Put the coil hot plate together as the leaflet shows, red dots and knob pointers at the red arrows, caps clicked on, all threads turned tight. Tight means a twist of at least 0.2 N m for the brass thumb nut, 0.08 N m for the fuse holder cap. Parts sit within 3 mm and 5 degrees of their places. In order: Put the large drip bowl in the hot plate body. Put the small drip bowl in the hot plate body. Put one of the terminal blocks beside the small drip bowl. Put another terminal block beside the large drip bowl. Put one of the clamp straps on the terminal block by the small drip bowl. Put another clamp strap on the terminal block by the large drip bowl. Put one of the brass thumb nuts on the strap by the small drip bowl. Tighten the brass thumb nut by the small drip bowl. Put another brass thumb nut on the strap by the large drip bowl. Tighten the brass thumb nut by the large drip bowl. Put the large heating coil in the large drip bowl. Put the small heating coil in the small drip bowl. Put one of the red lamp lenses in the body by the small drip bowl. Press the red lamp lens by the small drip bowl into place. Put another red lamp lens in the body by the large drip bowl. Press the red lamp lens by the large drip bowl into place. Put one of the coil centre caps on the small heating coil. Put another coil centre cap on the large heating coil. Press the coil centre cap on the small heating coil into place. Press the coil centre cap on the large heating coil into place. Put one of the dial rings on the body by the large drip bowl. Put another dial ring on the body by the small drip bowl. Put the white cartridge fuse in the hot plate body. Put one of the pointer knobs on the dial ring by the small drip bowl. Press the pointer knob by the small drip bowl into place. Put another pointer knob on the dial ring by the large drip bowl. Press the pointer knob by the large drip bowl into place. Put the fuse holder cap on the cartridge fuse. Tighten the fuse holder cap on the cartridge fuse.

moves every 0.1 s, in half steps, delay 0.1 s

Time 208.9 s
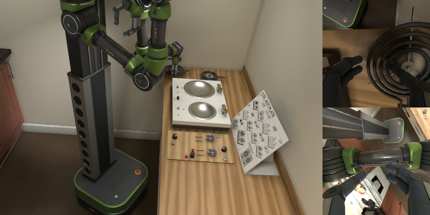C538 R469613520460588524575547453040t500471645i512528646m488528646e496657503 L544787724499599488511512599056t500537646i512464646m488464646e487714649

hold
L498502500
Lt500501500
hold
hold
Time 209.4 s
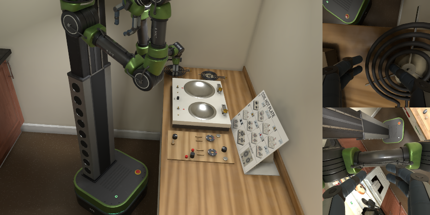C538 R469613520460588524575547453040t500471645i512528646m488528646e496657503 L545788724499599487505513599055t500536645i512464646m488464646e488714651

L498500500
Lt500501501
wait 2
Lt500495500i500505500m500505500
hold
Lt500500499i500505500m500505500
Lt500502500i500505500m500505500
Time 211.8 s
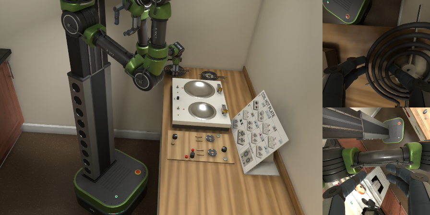C538 R469613520460588524575547453040t500471645i512528646m488528646e496657503 L545787724499599486505514599042t500532645i512472646m488474646e488714651

L496480498
L498484500502500498500
hold
hold
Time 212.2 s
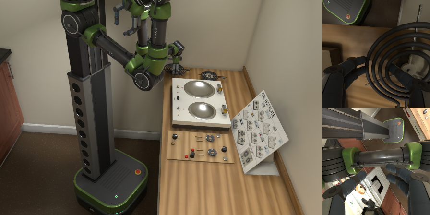C538 R469613520460588524575547453040t500471645i512528646m488528646e496657503 L545785724499599486505514599042t500532645i512472646m488474646e488714650

hold
L498480498
L500462494
L506440476
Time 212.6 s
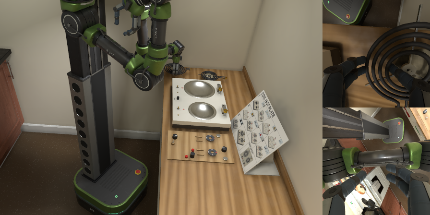C538 R469613520460588524575547453040t500471645i512528646m488528646e496657503 L545783724500599486505514599042t500532645i512472646m488474646e487714650

L516428454502502500500
L531432422502504500500
L543442394502504498500
L551458376502504498500
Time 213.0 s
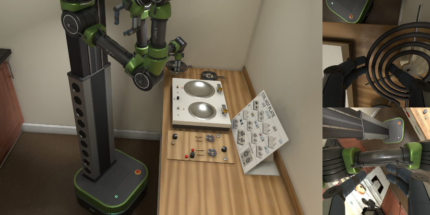C538 R469613520460588524575547453040t500471645i512528646m488528646e496657503 L550773714499599487506513599042t500532645i512472646m488474646e485715646

L555472368
L557482363
L557488361500500498500
L557492363500498498500
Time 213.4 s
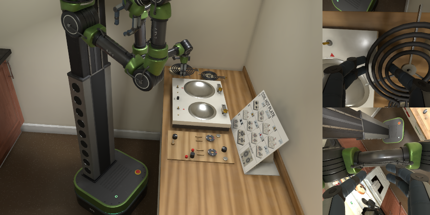C538 R469613520460588524575547453040t500471645i512528646m488528646e496657503 L558770696500599488507512599042t500532645i512472646m488474646e482715643

L559492363
L559492361500500498500
L559492363500502498500
L555494370500504496500
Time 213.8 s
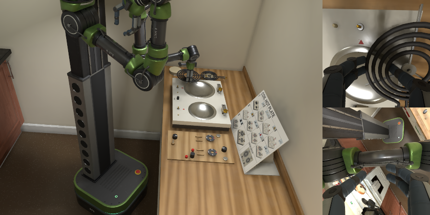C538 R469613520460588524575547453040t500471645i512528646m488528646e496657503 L569769671501599488507512599042t500532645i512472646m488474646e482715642

L551496380500506498500
L543502396500508498500
L535506414500510498500
L523512440
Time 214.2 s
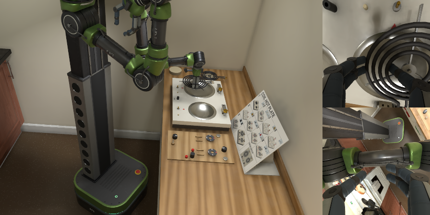C538 R469613519460588524575547453040t500471645i512528646m488528646e496657503 L576769655501599488510512599042t500532645i512472646m488474646e486715642

L514516462
L506514482
hold
hold
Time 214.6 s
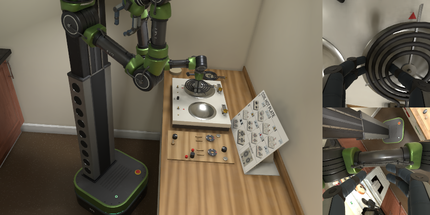C538 R469613520460588524575547453040t500471645i512528646m488528646e496657503 L578772649501599487513512598042t500532645i512472646m488474646e489714641

L498498500500500500500
hold
hold
L496502500
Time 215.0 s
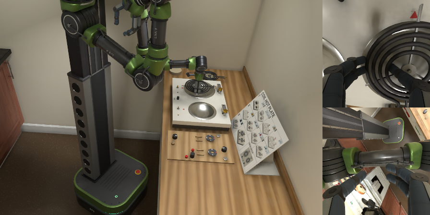C538 R469613520460588524575547453040t500471645i512528646m488528646e496657503 L578772649501599487513513598042t500532645i512472646m488474646e489714641

L496506500500502500500
L496510500
L498512500
L498510500
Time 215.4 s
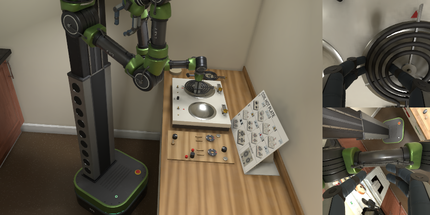C538 R469613520460588524575547453040t500471645i512528646m488528646e496657503 L578774649500599486514514598042t500532645i512472646m488474646e489714641

L498506500
hold
hold
hold
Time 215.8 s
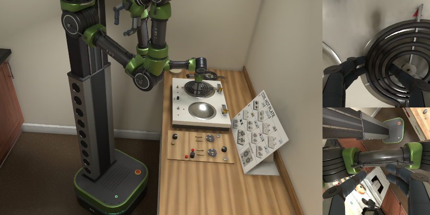C538 R469613520460588524575547453040t500471645i512528646m488528646e496657503 L578775649500599486514514598042t500532645i512472646m488474646e489714641

hold
L500498502
L502498502500498498500
L504498502
L506498500
L506496500
L508496500
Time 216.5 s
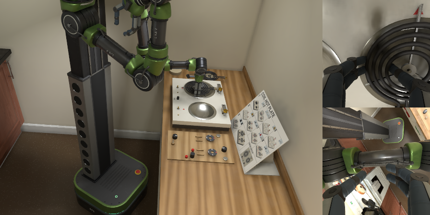C538 R469613520460588524575547453040t500471645i512528646m488528646e496657503 L579776649501599485513514598042t500532645i512472646m488474646e490714641

L508496500
L510496500
L512496500
L512496500
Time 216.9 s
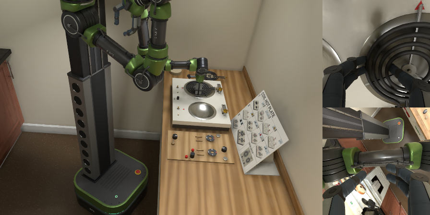C538 R469613520460588524575547453040t500471645i512528646m488528646e496657503 L581776649501599485513514598042t500532645i512472646m488474646e491714641

L510496500
L506496500
hold
hold
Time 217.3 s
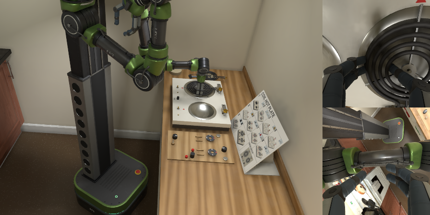C538 R469613520460588524575547453040t500471645i512528646m488528646e496657503 L583776649501599485513514598042t500532645i512472646m488474646e493714641

hold
hold
L500496500
L500494500504500500500
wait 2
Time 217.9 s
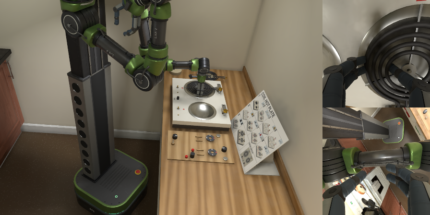C538 R469613520460588524575547453040t500471645i512528646m488528646e496657503 L583776649501599486513514598042t500532645i512472646m488474646e494714641

L498496498
hold
hold
hold
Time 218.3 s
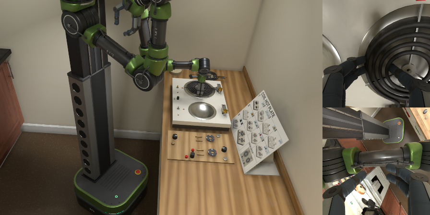C538 R469613520460588524575547453040t500471645i512528646m488528646e496657503 L583776648501599487513513598042t500532645i512472646m488474646e494714641

hold
hold
L496496500
L494496500500500498500
hold
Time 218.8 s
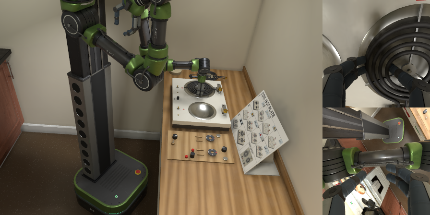C538 R469613520460588524575547453040t500471645i512528646m488528646e496657503 L583776648501599487513513598042t500532645i512472646m488474646e494714641

hold
hold
Lt500479494i500517496m500517495
L498498500500500500500t500490498i500508498m500508498
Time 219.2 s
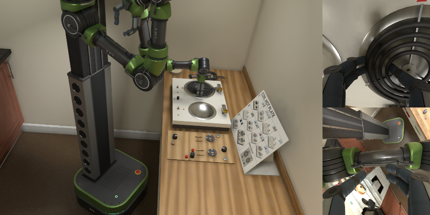C538 R469613520460588524575547453040t500471645i512528646m488528646e496657503 L583776648501599486513514598042t500532645i512472646m488474646e493714641

Lt500501500i500500501m500500501
L498498500t500501500i500498500m500498500
Lt500502500i500497500m500497500
Lt500503500i500496500m500496500
Li500497500m500497500
Lt500502500
